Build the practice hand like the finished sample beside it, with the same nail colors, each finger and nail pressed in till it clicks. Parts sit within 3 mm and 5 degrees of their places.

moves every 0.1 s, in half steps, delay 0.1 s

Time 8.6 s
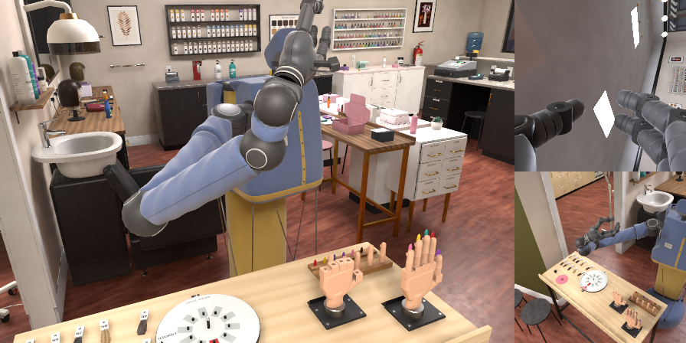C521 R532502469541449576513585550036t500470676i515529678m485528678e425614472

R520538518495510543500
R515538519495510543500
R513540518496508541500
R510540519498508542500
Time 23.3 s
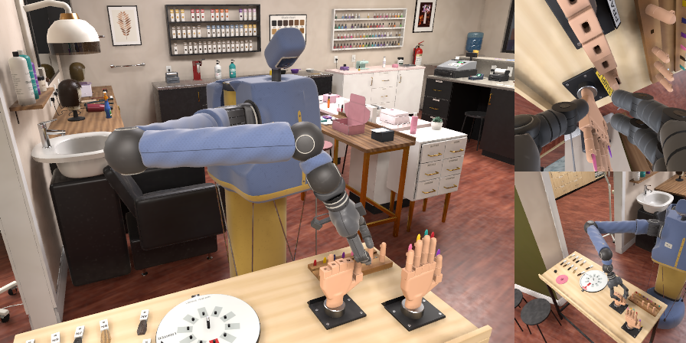C521 R566641462547587516509477597026t500475677i515523678m485524678e420571473

R501460514
R498468542504502502500t500506500m500495500
R494494570505504503500t500503499i500498499e493498505
R494516592506506506500t500501500m500498500e489506503
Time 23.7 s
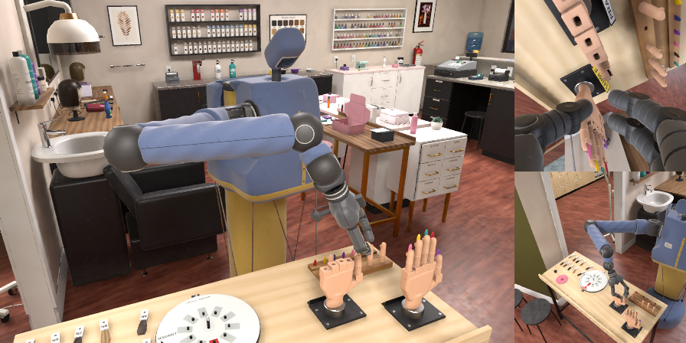C521 R566636466547587517510476597016t500480677i515518679m485519678e420569473

R494526604508508507500e488514501
R496538609511510506500e494524499
R498542608511508506500e497520496
R500548605511508506500
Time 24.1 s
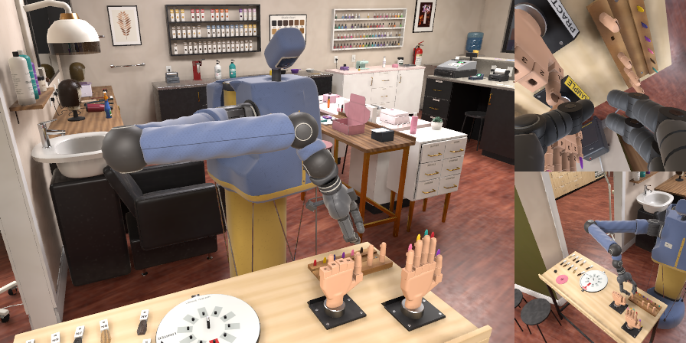C521 R565641486545588518516472595014t500481677i515517678m485518678e418570474

R502554601511510506500
R504562598512510507500
R507568592512508507500
R511574585511508506500e534542487
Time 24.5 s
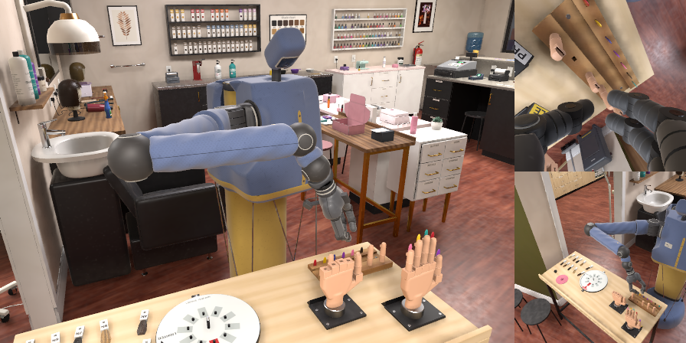C521 R565653507542588522524466591014t500481677i515517678m485517678e423576471

R515580578511510506500e537544486
R516582559509510505500e535552489
R515582535507506504500e525554491
R509568512
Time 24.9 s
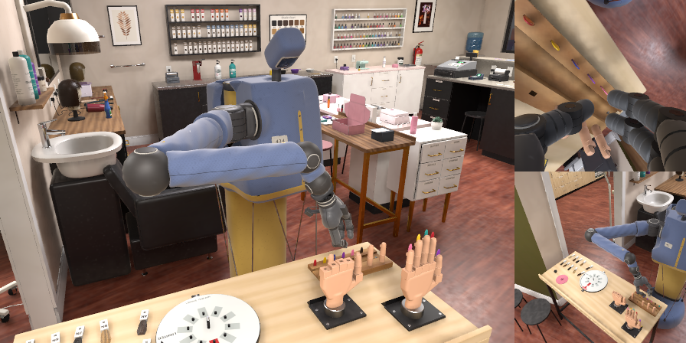C521 R568670522540588525532461586013t500481677i515517678m485517678e432585468

R506550497
R503528495
R503506499500500500500
hold
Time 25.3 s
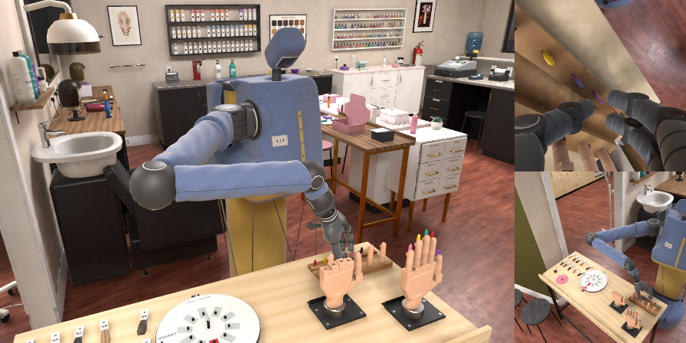C521 R569681523540588527533459585013t500481677i515517678m485517678e434592467

hold
R501496503
R501496503
hold
hold
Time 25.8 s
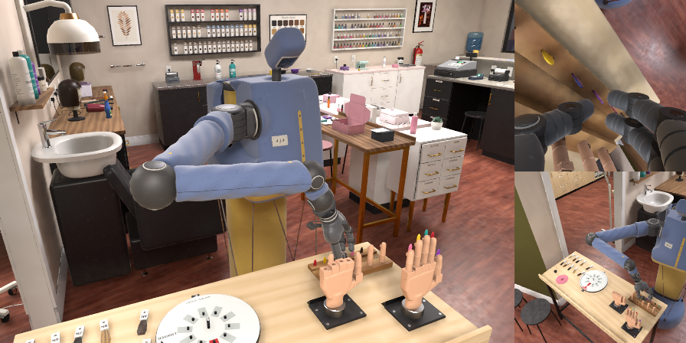C521 R569681523539588527533459585013t500481677i515517678m485517678e434592467

Rt500506500i500496501m500495500
hold
Rt500506500i500496500m500495500
Rt500506500i500494500m500495500
Rt500505500i500494500m500495500
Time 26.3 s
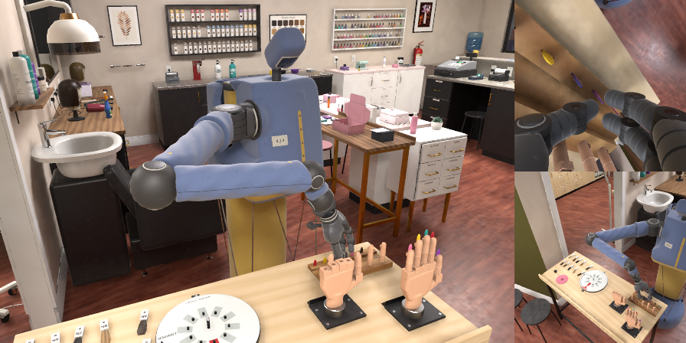C521 R569681523539588527533459585003t500487677i515514678m485513678e434592467

Rm500495500
Rt500502499i500498499m500498499
Rt500505497i500496498m500496498
Rt500507497i500495498m500495498
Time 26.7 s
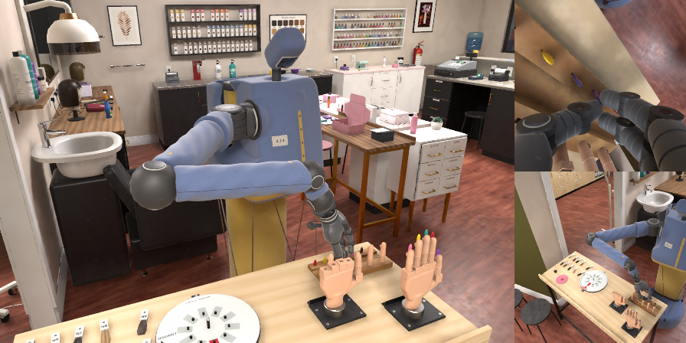C521 R569681523539588527533459585000t500492677i515509678m485508678e434592467

Rt500509496i500493497m500494497
R501490503t500508497m500494498
R501476503m500495498
R499456497
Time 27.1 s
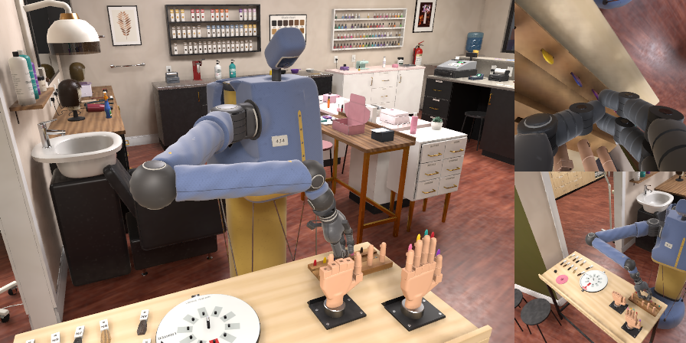C521 R569680523539588527533459585000t500494675i515507677m485506677e434591467

R497436485500502500500
R491424466501502498500e459458512
R488420446502502496500e448458517
R486422433503502495500e443466522
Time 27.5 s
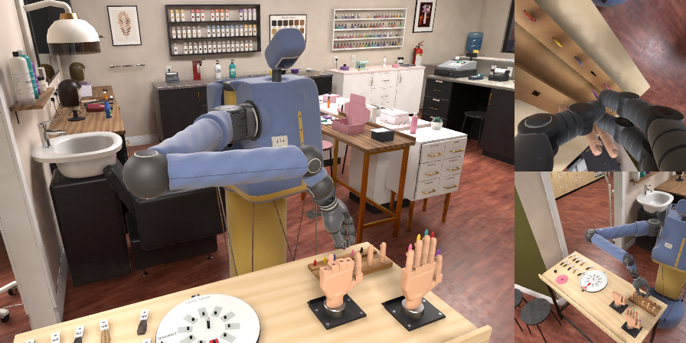C521 R568667517541587526534459585000t500494676i515507677m485506677e430585468

R488424425503502495500
R490432422503502495500
R491434420500504496500
R492436418500504496500
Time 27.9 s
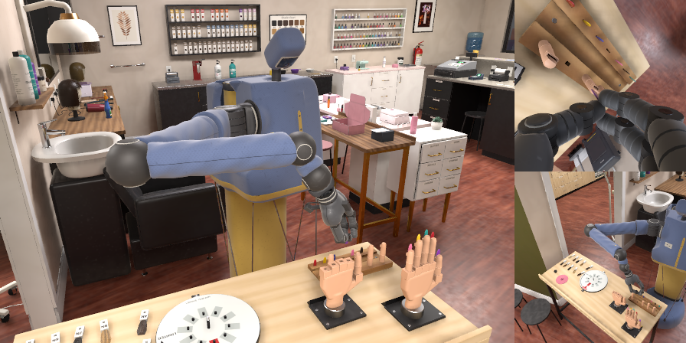C521 R565652501545585528533455583000t500494676i515507677m485506677e420578472

R495438416501502494500
R496442414503502495500e481480510
R497446412502504496500
R498458419500504496500
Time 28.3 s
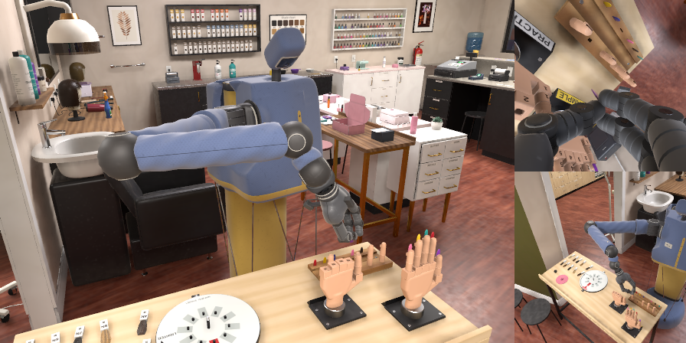C521 R564639483549583528533453582000t500494676i515507677m485506677e415574474

R500474436
R501500455
R503524477
R503530490
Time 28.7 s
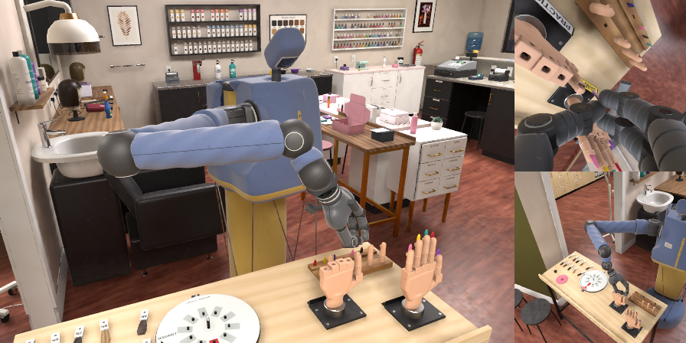C521 R564636470550582528533452581000t500494676i515507677m485506677e415573475

R503516499
hold
hold
hold
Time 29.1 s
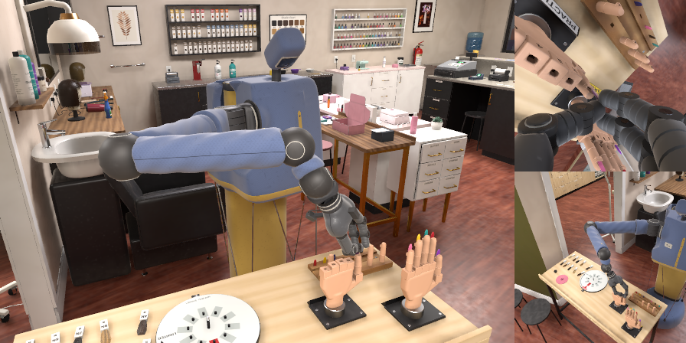C521 R564640469550582527534452581000t500494676i515507677m485506677e415575474

R502498501498500499500
R502500501496500500500
R502502501
R502502501
